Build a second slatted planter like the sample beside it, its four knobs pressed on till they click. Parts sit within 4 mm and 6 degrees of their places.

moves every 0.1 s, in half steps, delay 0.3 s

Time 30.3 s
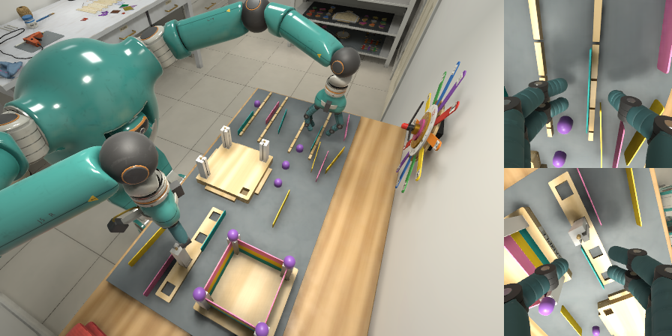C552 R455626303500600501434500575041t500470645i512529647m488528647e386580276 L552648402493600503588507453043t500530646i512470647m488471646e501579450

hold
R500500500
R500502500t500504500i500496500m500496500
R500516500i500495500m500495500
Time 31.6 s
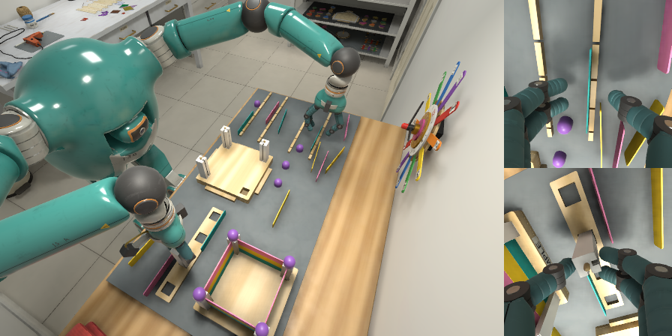C552 R454640300500600500430500571022t500479645i512519647m488518647e385585274 L552648402493600503588507453043t500530646i512470646m488471646e501579450

Rt500499500i500500499m500495500
Ri500500499m500495500
Rm500495500
Rm500495500
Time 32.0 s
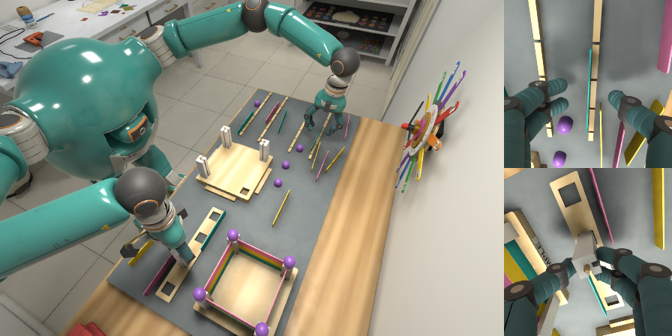C552 R454640300500600500430500571016t500482646i512516647m488513647e385586274 L552648402493600503588507453043t500530646i512470647m488471646e501579450

Rm500495500
Rt500510497i500493498m500494497
Rt500520491i500485494m500488493
Rt500526487i500479491m500483490
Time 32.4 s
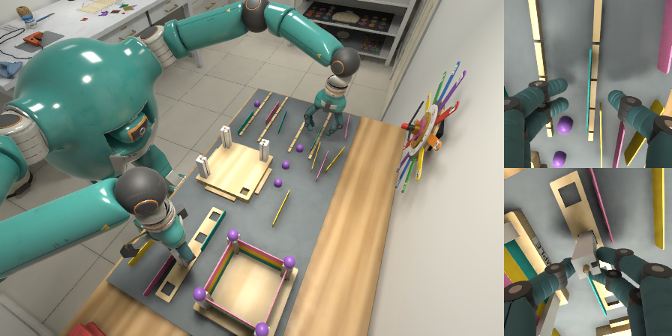C552 R454640300500600500430500571014t500480646i512517646m488507647e385586274 L552648402493600503588507453043t500530646i512470646m488471646e501579450

Ri500478491m500487493
R500498500t500519491m500493497
R500486500t500514494i500481493m500499500
R500470500
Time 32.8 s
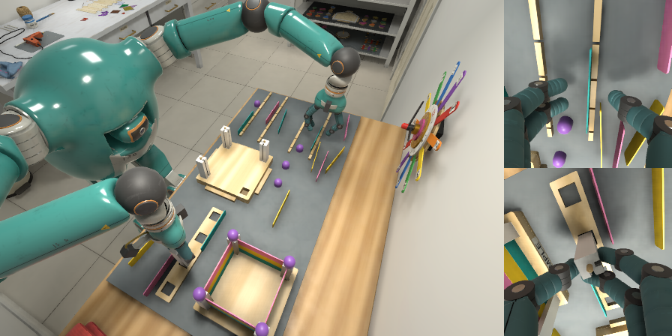C552 R454640300500600500430500571005t500486644i512517646m488499642e385586274 L552648402493600503588507453043t500530646i512470646m488471646e501579450

R503452504i500481492m500499500
R509444513502500498500i500480492
R525446540503500495500e528474517
R542456565503500493500e550476526
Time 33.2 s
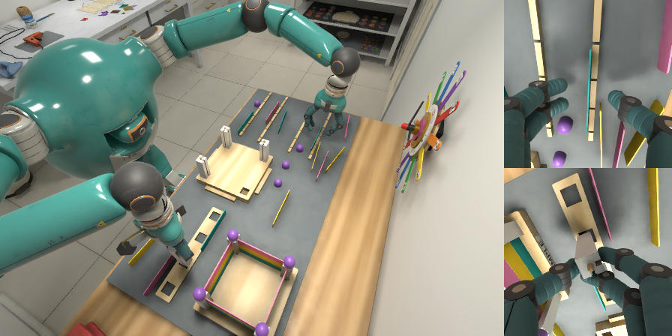C552 R454636300500600500430500571005t500486644i512517647m488499643e385585274 L552648402493600503588507453043t500530646i512470647m488471646e501579450

R555470581503498493500e562482532
R558484586505498493500
R558492586506500491500
R557498586506500491500 L500500500
